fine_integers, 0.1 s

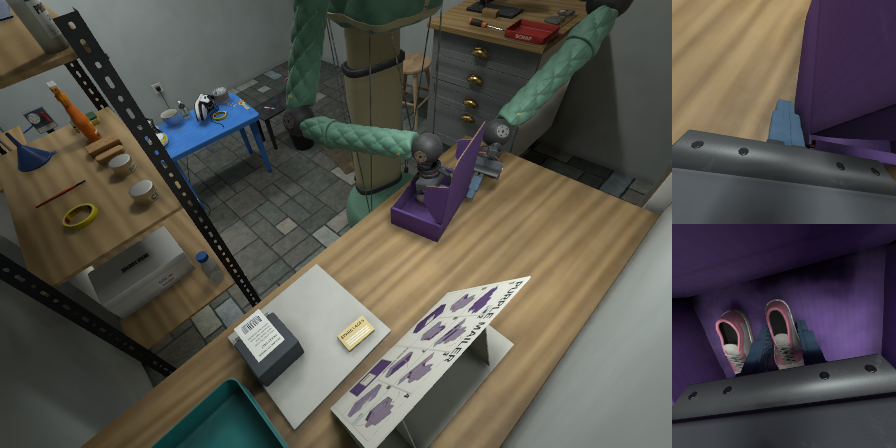R 620 -188 21, 18 11 -98, 50 -86 0, 34. L 658 -78 30, 38 -66 -64, -86 -51 0, 0. Base. Camera 1234 -705 860, -63 18 -76, 41 90 -13
62003,-18815,2092,-29648,-7993,-3130,3408,65842,-7802,2956,21848,-12501,10165,0,0,0,0

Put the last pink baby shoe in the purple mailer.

62013,-18785,2052,-29651,-7994,-3125,5208,65846,-7804,2956,21854,-12505,10162,0,1,-1,1
